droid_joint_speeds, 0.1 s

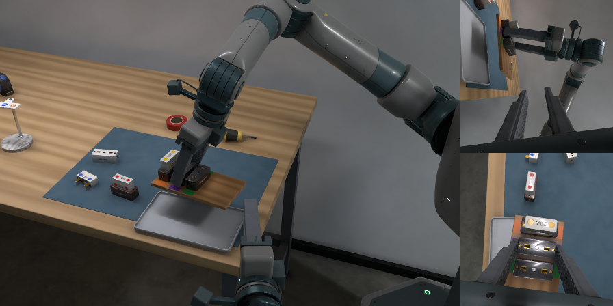R joints -50 146 57 93 101 -83 99, 685 -296 106, 24 -26 -93, -76 -65 -1, 65. L joints 68 19 -43 74 137 -75 29, 638 -48 170, -34 -94 0, 0 0 100, 31. Torso joints 447. Camera 909 549 761, -30 -76 -57, -93 36 0

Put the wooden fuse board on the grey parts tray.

[-0.38, -0.02, 0.33, -0.03, -0.30, -0.02, -0.10, 0.57, 0.01, 0.00, 0.00, 0.00, 0.00, 0.00, 0.01, 0.76, -0.006]
